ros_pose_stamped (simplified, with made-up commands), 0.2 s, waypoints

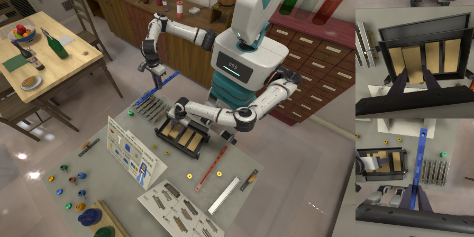R 438 -286 314, 0 0 -100, 6 -100 0, 19. L 502 -70 111, 18 -5 -98, -25 96 -10, 49. Base. Camera 755 276 986, -31 -40 -86, -73 68 -5
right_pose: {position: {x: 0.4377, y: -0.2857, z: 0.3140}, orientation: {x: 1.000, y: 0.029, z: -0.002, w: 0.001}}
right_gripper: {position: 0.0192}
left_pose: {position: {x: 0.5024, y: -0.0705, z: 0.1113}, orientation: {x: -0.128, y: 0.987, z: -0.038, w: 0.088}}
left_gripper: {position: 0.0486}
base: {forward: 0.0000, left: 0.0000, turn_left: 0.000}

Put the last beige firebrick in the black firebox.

right_pose: {position: {x: 0.4373, y: -0.2855, z: 0.3157}, orientation: {x: 1.000, y: 0.029, z: -0.002, w: 0.001}}
right_gripper: {position: 0.0003}
left_pose: {position: {x: 0.5019, y: -0.0700, z: 0.1008}, orientation: {x: -0.126, y: 0.987, z: -0.038, w: 0.088}}
left_gripper: {position: 0.0387}
